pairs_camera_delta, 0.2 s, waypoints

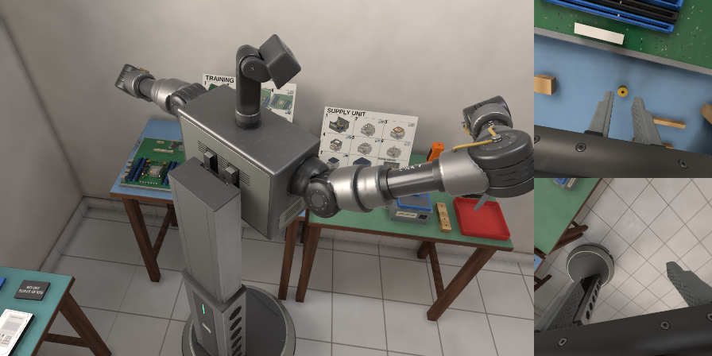R 542 47 1102, -5 69 73, 74 51 -43, 110. L -317 -52 1731, -5 69 73, 13 -72 69, 25. Base. Camera 2129, 4 -69 -73

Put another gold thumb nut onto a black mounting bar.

R: position x=+0 y=+0 z=+0 | L: position x=-1 y=+2 z=+1 rotation rx=+0.0 ry=+0.1 rz=+0.1 | base forward=+0 left=+0 turn_left=+0.0
